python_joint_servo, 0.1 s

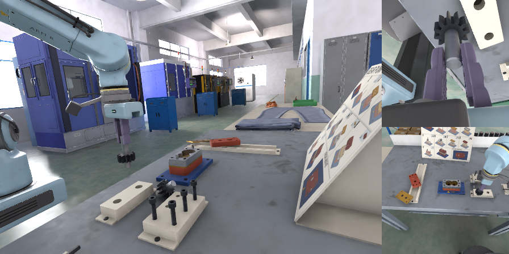R joints -54 -40 -106 116 -65 71 -35, 173 -410 137, 0 0 -100, -26 -96 0, 15. Torso joints 500. Camera -171 -785 237, 87 46 -18, 45 -89 -8
arm.servo_j([-0.938, -0.697, -1.848, 2.024, -1.129, 1.239, -0.603])
arm.gripper.move(0.015)
torso.move(0.500)

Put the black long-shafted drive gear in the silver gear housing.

arm.servo_j([-1.137, -0.740, -1.917, 1.862, -1.150, 1.323, -0.590])
arm.gripper.move(0.000)
